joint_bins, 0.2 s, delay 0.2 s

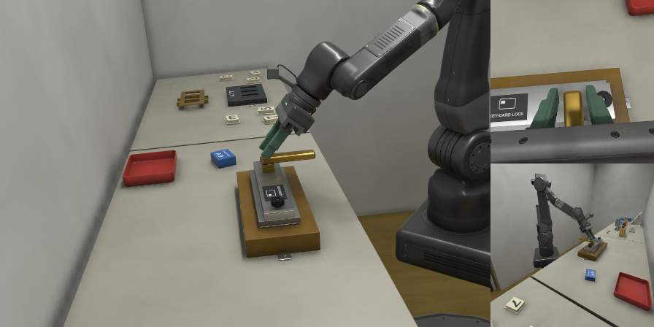R joints -59 8 111 -26 25 -142, 378 334 978, 48 42 -77, 66 -75 0, 36. Torso joints 329. Base. Camera -263 1185 1394, 59 -71 -39, -79 -61 -9

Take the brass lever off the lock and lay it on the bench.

129 132 133 117 120 139 82 128 128 128 128
